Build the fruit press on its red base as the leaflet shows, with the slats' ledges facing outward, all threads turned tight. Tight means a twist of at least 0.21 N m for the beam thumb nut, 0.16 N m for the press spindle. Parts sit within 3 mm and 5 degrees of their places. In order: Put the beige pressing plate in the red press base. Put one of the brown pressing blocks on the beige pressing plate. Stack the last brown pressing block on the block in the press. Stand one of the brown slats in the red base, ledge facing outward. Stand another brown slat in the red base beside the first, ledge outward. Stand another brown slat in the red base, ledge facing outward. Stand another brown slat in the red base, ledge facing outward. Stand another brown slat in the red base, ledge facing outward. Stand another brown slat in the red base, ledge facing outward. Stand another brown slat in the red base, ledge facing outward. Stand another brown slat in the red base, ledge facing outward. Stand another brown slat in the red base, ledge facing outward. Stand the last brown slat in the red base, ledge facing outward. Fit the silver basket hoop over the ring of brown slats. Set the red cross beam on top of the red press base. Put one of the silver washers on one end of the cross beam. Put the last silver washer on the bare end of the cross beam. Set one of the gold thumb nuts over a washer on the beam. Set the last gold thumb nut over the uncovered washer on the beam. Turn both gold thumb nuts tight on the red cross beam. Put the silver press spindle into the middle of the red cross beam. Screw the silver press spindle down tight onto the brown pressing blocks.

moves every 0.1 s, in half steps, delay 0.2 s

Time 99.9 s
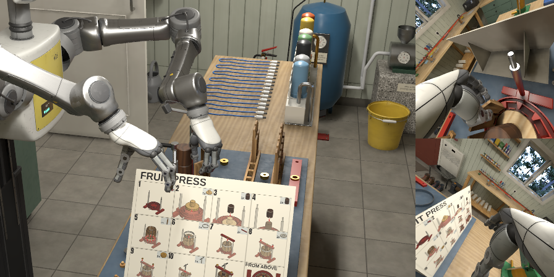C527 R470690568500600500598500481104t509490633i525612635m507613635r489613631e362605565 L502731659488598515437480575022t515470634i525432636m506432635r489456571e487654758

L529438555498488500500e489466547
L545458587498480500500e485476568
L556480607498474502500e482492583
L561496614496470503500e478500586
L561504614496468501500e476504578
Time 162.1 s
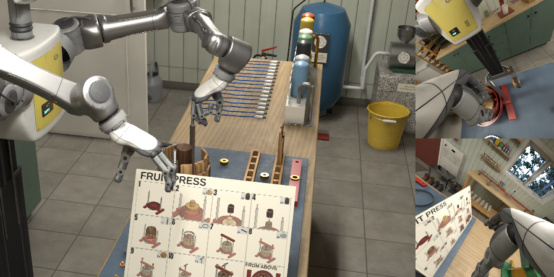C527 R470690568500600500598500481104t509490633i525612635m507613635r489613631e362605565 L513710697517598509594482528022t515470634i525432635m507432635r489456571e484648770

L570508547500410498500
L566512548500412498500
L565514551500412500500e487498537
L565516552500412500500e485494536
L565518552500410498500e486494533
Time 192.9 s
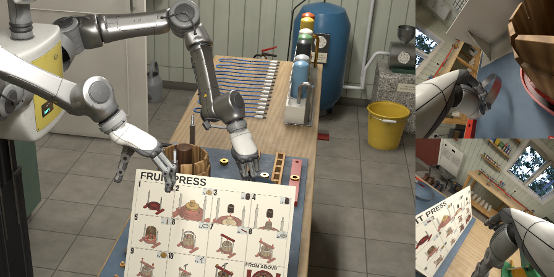C527 R470690568500600500598500481104t509490633i525612635m507613635r489613631e362605565 L538749678516598506467500595000t518453632i523439633m504440632r489456572e485646761

L496472503
L498484502
L498492502
hold
hold
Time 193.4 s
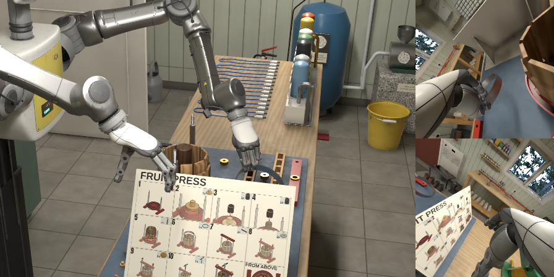C527 R470690568500600500598500481104t509490633i525612635m507613635r489613631e362605565 L538742678516599506467500594000t518453632i523439633m504440632r489456572e484640760

L496496503498500498500
L496492503
L494474503498500498500
L488452502495502497500
L470430504493504495500e484458523
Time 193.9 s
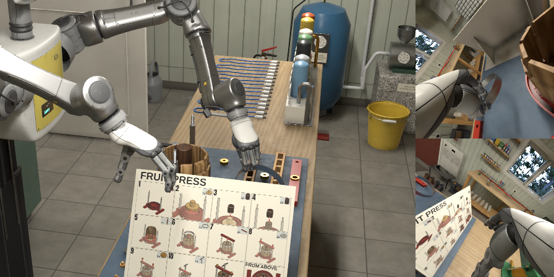C527 R470690568500600500598500481104t509490633i525612635m507613635r489613631e362605565 L538741678516599506467500594000t518453632i523439633m504440632r489456572e484639761

L449414508489508494500e477456549
L427410512485512495500e473470579
L414412517482514493500e471490593
L406418520480514494500e467504604
L399430524478514494500
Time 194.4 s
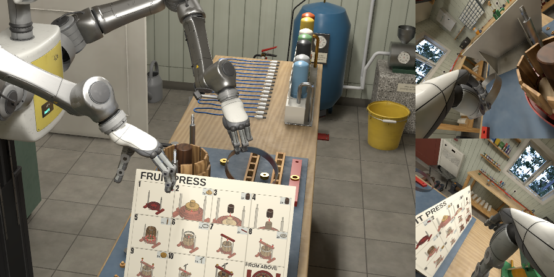C527 R470690568500600500598500481104t509490633i525612635m507613635r489613631e362605565 L526722679521598496474509596000t518453632i523439633m504440632r489456572e477630778

L392446529478516494500
L386460534480516494500
L391480538483514495500
L397498538483512497500
L419518534485510499500
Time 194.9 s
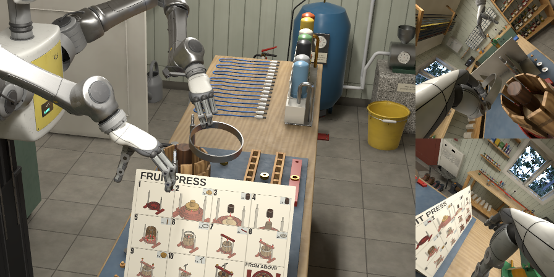C527 R470690568500600500598500481104t509490633i525612635m507613635r489613631e362605565 L499707685526594478487526596000t518453632i523439633m504440632r489456572e467639804

L440530526490506500500
L466534515494504501500
L485530507
L494518501
hold
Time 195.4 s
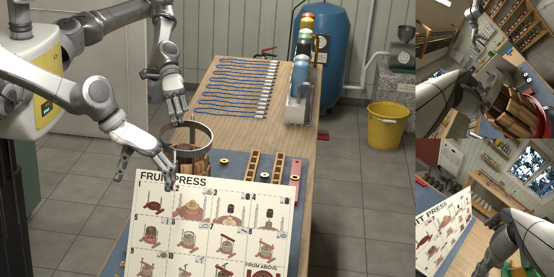C527 R470690568500600500598500481104t509490633i525612635m507613635r489613631e362605565 L484713691525592468493534594000t518453632i523439633m504440632r489456572e462653815

hold
hold
hold
hold
L498498502498500498500
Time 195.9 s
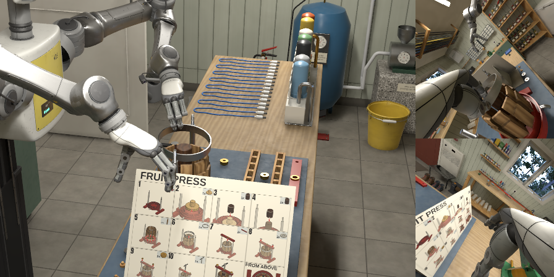C527 R470690568500600500598500481104t509490633i525612635m507613635r489613631e362605565 L483715691525592468493534594000t518453632i523438633m504440632r489456572e462654815

L498498500
hold
hold
hold
L496510501496500499500
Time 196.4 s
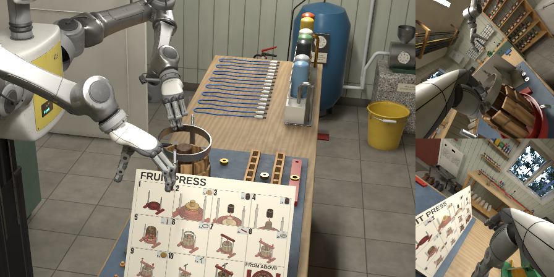C527 R470690568500600500598500481104t509490633i525612635m507613635r489613631e362605565 L484715691525591468493534594000t518453632i523438633m504440632r489456572e463654815

L496522501492500500500
L496518501
hold
hold
hold
